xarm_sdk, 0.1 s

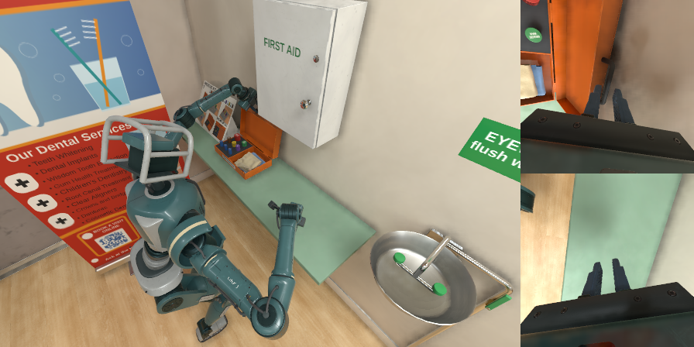R 416 -294 122, 41 24 -88, 77 43 47, 20. L 677 313 286, 61 0 -80, 80 1 61, 22. Base. Camera -4 -684 935, 41 60 -69, 81 -59 -4
right.set_servo_cartesian([416.4, -293.7, 122.4, 151.8, -0.5, 119.8])
right.set_gripper_position(152)
left.set_servo_cartesian([676.8, 313.3, 285.5, 142.7, 0.2, 90.2])
left.set_gripper_position(170)
base.move(0.0, 0.0, 0.0)

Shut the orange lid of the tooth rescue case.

right.set_servo_cartesian([416.6, -293.7, 122.2, 151.8, -0.5, 119.8])
left.set_servo_cartesian([679.8, 313.2, 282.5, 142.7, 0.2, 90.2])
base.move(-0.1, 0.1, 0.0)
